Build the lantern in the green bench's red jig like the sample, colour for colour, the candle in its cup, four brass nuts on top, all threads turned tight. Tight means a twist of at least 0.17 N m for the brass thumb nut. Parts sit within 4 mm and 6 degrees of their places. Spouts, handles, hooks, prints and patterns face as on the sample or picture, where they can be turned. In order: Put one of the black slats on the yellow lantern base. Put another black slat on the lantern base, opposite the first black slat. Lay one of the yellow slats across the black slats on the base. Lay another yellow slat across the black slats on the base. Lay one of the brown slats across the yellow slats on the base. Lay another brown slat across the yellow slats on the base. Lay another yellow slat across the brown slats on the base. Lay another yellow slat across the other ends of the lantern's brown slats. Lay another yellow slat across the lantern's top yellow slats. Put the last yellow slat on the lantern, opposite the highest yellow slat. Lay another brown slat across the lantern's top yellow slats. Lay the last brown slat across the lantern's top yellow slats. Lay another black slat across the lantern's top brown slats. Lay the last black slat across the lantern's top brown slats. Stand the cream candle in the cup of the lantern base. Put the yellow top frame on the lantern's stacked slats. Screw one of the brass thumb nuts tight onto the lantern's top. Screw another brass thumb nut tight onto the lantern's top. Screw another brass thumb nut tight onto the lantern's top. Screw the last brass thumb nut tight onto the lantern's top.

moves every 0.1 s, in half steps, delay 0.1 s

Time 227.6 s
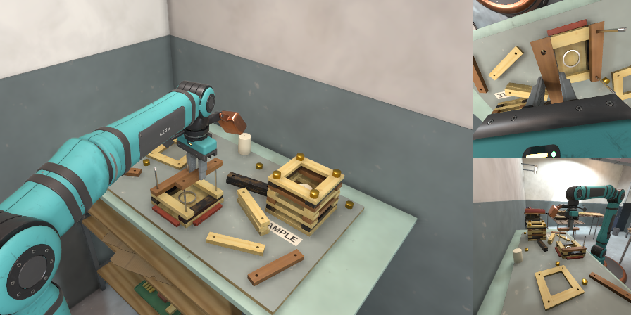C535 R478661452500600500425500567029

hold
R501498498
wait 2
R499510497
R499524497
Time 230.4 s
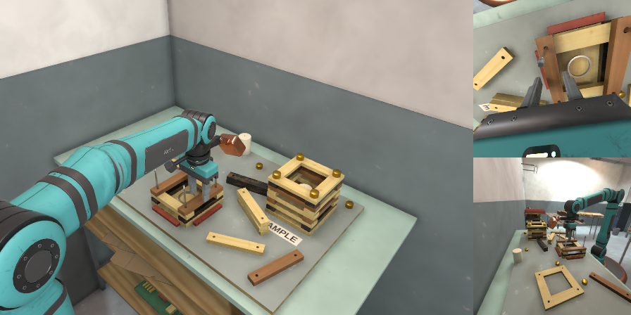C535 R480678453500600500420500561042

R548482508500456500500
R548488508500454500500
R548492508500454500500
R548494508500456500500
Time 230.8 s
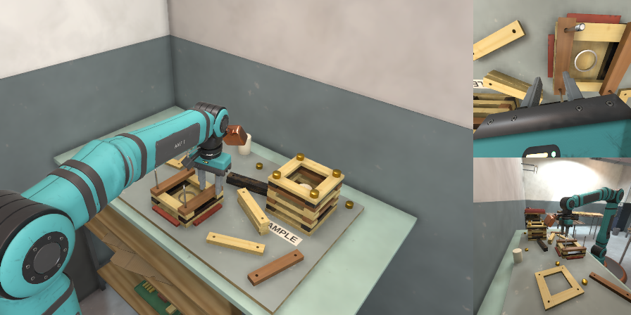C535 R488675455500600500408500540042

R548494508500456500500
R550492509500456500500
R548492508500454500500
R548492508502456501500
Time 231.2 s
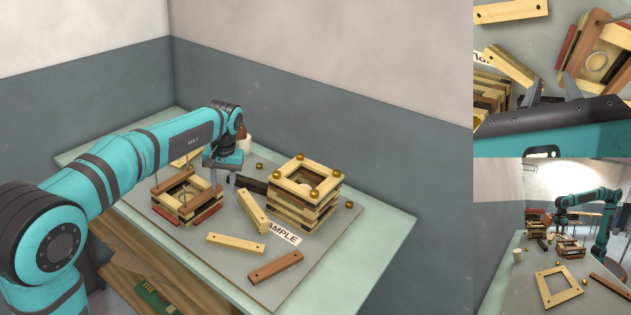C535 R496675457500600500401500512042

R548494508503456499500
R548496508501456498500
R546496508500456500500
R542498508500460500500
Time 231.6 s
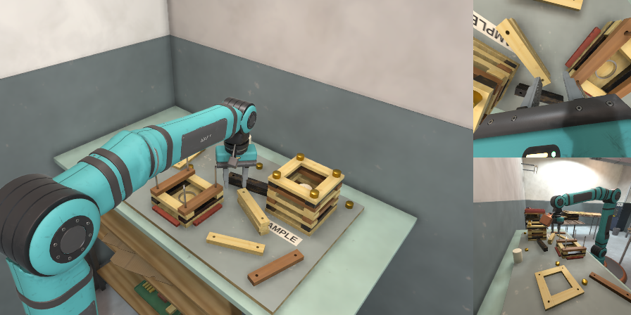C535 R505674458500600500401500483042

R536502506500468500500
R527504503500476500500
R516506502500484500500
R508508501
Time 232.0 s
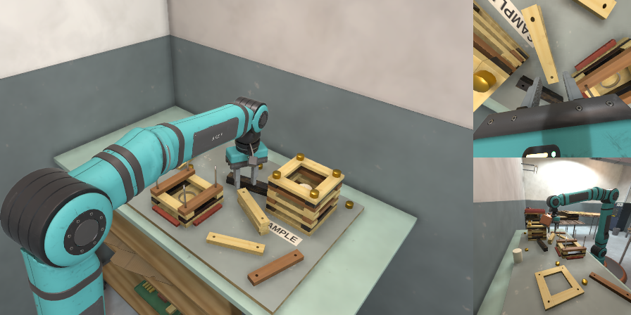C535 R512674460500600500408500462042

R503506499
hold
R499500497
hold
